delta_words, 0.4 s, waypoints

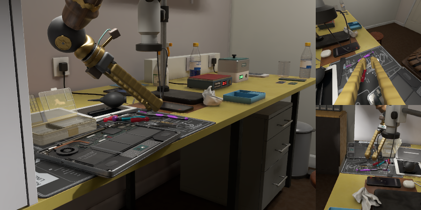R -18 210 979, 68 64 36, 52 -8 -85, 20. Camera 274, 0 22 98, 100 0 0

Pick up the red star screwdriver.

R left 2 down 4 away 12 tipaway 1 cw 19 tipleft 11
